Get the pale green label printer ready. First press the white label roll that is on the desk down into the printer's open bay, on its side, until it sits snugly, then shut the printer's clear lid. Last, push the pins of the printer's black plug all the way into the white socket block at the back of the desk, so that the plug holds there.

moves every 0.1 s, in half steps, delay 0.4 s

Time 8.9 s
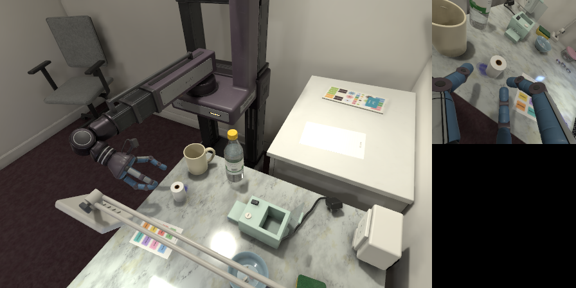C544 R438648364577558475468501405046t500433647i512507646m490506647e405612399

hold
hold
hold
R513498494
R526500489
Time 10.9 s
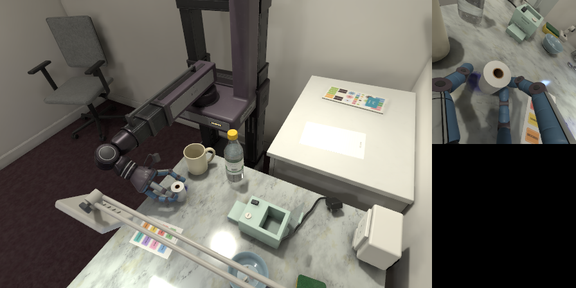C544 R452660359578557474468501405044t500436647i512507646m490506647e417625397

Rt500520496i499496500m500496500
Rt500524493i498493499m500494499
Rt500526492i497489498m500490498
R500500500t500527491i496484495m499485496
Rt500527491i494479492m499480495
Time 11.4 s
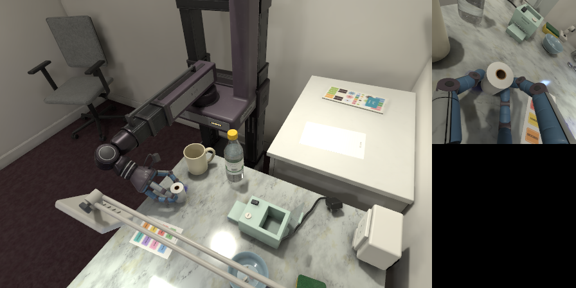C544 R452660359578557474468501405033t500457647i513511648m490510647e417625397

hold
hold
R500496500
R500486500e500484500
R500468500e500468500
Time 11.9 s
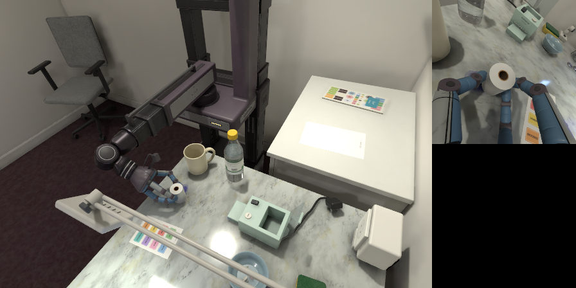C544 R452660359578557474468501405033t500459646i513512648m490511648e417625397

R500450500e498454501
R500434500e496444502
R500430500e496442502
R500432500e496442502
R500434500e498444501
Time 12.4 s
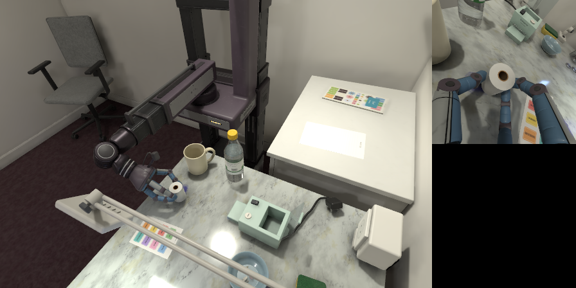C544 R452656359578557474468501405033t500459646i512512648m489510648e417621397

R500436500e498444501
R500436500e498444501
R500440500e500444500
R500448500e502444499
R500464500e504456498
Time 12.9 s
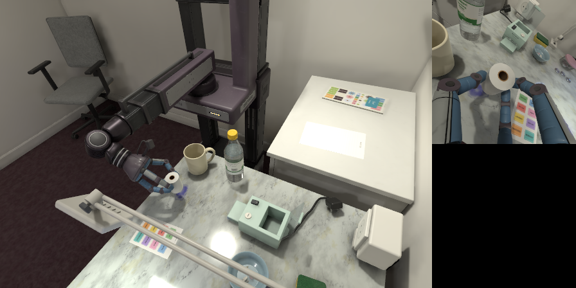C544 R452642359579556474468501405033t500459646i512512648m489510648e416608397

hold
hold
R500500500
hold
hold
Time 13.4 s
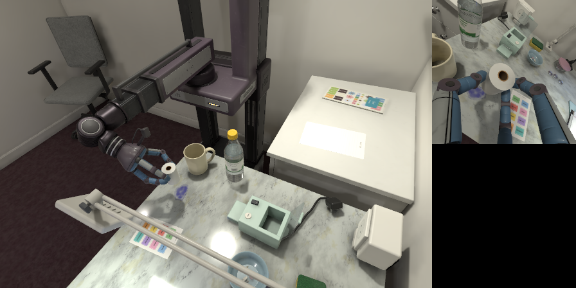C544 R452633359578557474468501405033t500459646i512512648m489510648e417598397

R524498489490498502500
R550498475477496508500
R585498460462492513500
R605496451454490519500
R617496443448490521500
R621494441447490524500
R622496441447490528500
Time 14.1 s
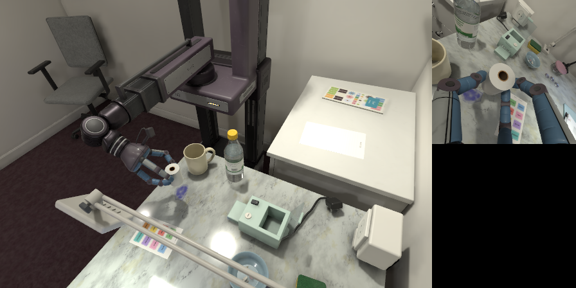C544 R459633356577557470471490405033t500459646i512512648m489510648e423598396

R621496441448490530500
R618498445451490533500
R612500447453492537500
R607502454456492539500
R600502459457494541500
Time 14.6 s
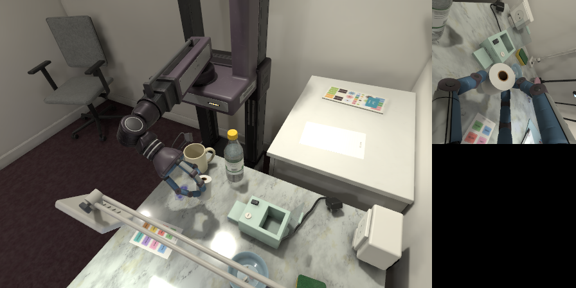C544 R484632343569556455484451415033t500459646i512512648m489510648e448598395

R590502466461494544500
R581502470461496546500
R573502476465496549500
R565500484468498550500
R557500490470498551500
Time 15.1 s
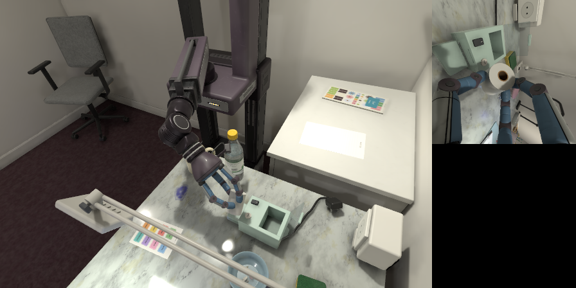C544 R506633333556557440507424435033t500459646i512511648m489510648e472598395

R549500496473500552500
R542500501476502555500
R535502504482502557500
R531504506487502559500
R531508506491502559500
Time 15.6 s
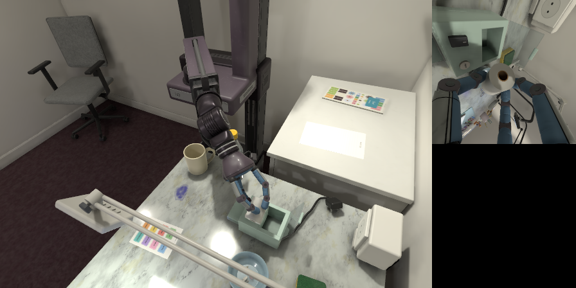C544 R519633329536558427537419454033t500459646i512511648m489510648e492598399

R531508506496502559500
R531508506498502560500
R527506506502502554500
R524504505505500546500
R517504503507500536500
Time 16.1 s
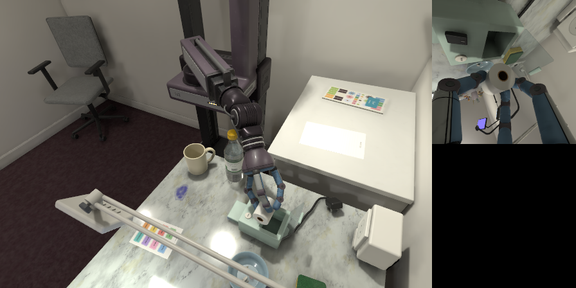C544 R526634330510560420568437461033t500459646i512511648m489510648e510598402

R512504503506500528500
R507502501
hold
hold
hold
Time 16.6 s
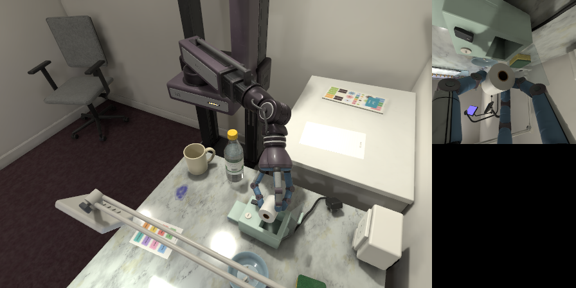C544 R530636331490562422584463460033t500459646i512511648m489510648e524597401

R502508499504500500500
R504518498511500500500
R503528497517500499500
R504534494521500497500
R502536495525500497500
R504536494525500497500
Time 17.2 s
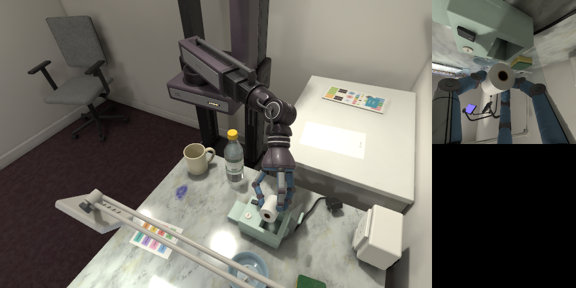C544 R530637331488564424585467459033t500459646i512511648m489510648e526597400

R502530495523500498500
R503526497519500498500
R501520497514500498500
R502514499510500498500
hold
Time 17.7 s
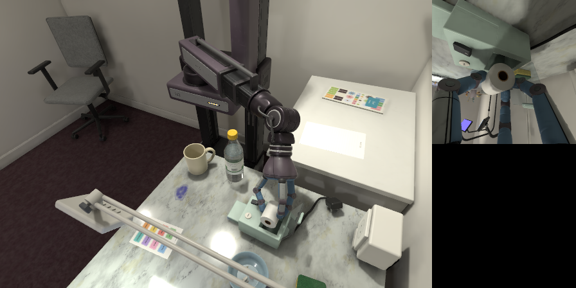C544 R531644330489576436584473454033t500459646i512511648m489510648e526597392

R500502500
hold
hold
Rt500493500i514508500m488507500
Rt500490500i513507498m487508499
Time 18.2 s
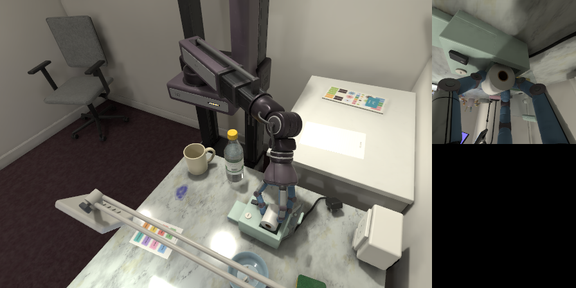C544 R532647330490580441584476452033t500459646i512511648m489510648e526598389

Rt500488499i512507497m488508498
Rt500493500i512508499m493505500
Rt500498500i511509501m500500501
Rt500505501i510509505m503498502
Rt500505501i500505505m504497501
Ri491500503
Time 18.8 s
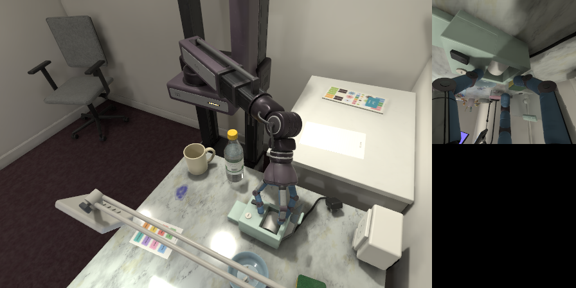C544 R531647330490580441584476452055t500450646i523516645m477517646e526598388

Rt500503500i486497502m502499500
Rt500502500i485495500
Ri501497498
Rt500502500
Rt500501500
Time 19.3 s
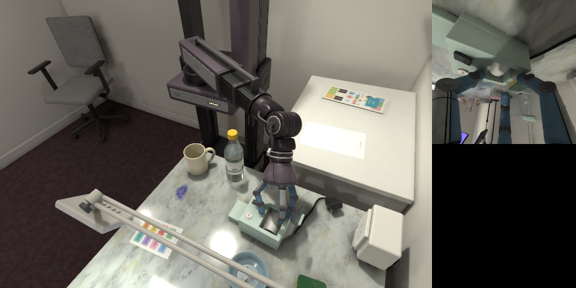C544 R531647330490580442584476452050t500456647i521519650m480515648e526598389

R500500500500498500500t500502500i494492498m504494498
R497500499502492504500t500508500i489489499m509491499
R495500498502484510500t500512500i489490499m510491499
R492500497502476514500t500512500i495496499m505496499
R492500497502470519500t500512500i497498499m504498499
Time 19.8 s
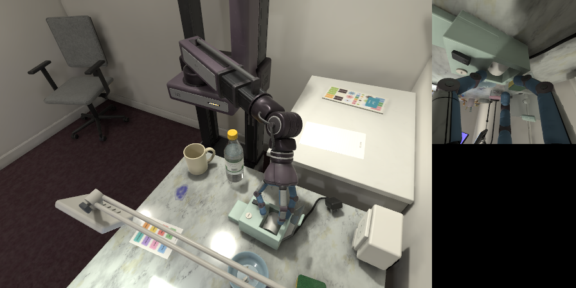C544 R532647330490580441584476452044t500458647i520515648m481514648e526598388

R491500495503466521500t500512500
R491500495504464523500t500512500
R489500496504464523500t500512500
R489500496504464523500t500504498i494497497m506497497
R489500496504464523500t500516491i478488485m522487485
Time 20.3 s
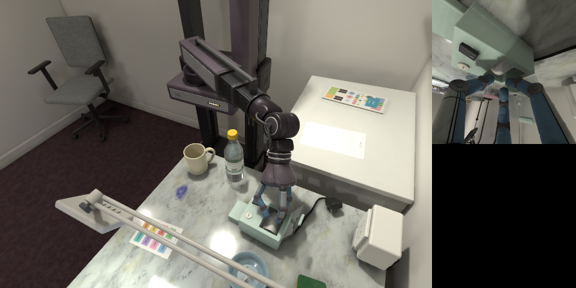C544 R530647329492580441593485467015t500476647i510505646m490506646e524598388

R491500495503464521500t500504500i501501501m500500501
R494506496507474515500t500509496i488495492m512495492
R497512499510484508500t500504499i493498496m506498496
R499518498515492504500t500499502i503503502m496503502
R499518498517494503500t500498501i500501500m500501500
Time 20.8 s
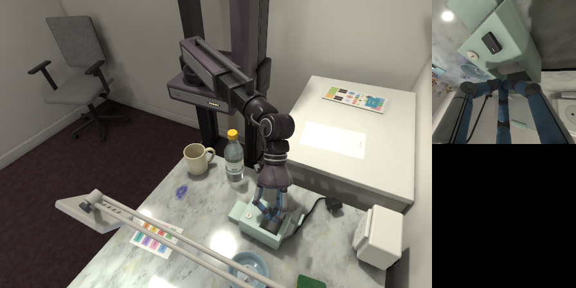C544 R528647329494581441599501490000t500490643i505501644m494501644e522598388

R499518498518496501500t500499500
R499518498518496501500t500502499
R499516498516496502500t500511495i487493492m513493492
R497514499514496502500t500519490i477487483m523487483
R497510499512498501500t500518489i477487482m523488482
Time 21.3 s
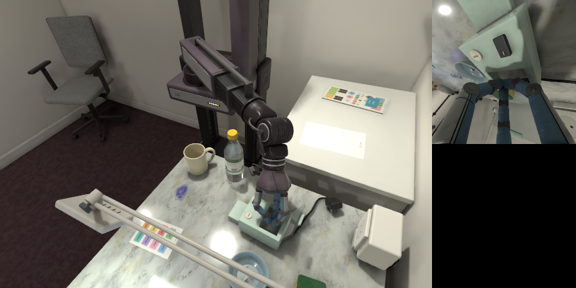C544 R528651328495586449600507502002t500489645i507503645m493504645e521598383

R499508498511498500500t500510494i486492490m514492490
Rt500496502i505503502m495503502
Ri506503503
Ri508504504m496503502
Rt500502499i501500501m506498497
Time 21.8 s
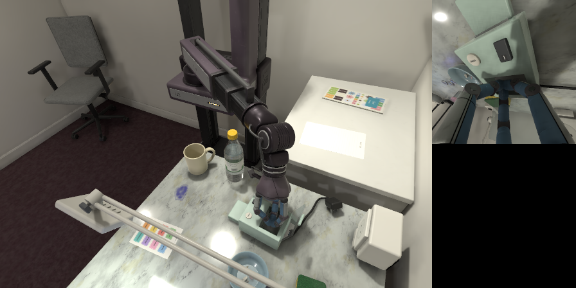C544 R528653328496591458600507505000t500493644i505502644m494502644e521598377

Rt500510494i492494494m516491489
Rt500517489i483489486m525486481
R502498499496500502500t500519488i481488484m525487480
R502494499492500501500t500521487i478487482m527487478
R501486502485500505500t500517490i482490486m522489483
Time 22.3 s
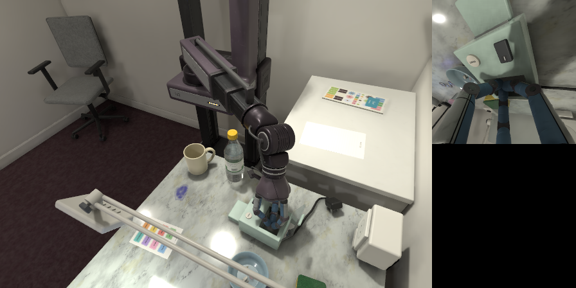C544 R528654329496591459600507505000t500491645i503503642m491504645e521598377

R499478503478500505500i481489486m523489483
R498472505475500507500t500517489i480488485m524488482
R500470504472502506500t500518488i480488483m525488480
R500466504472502506500t500519487i479488482m526487479
R502466505474502505500t500519488i479488483
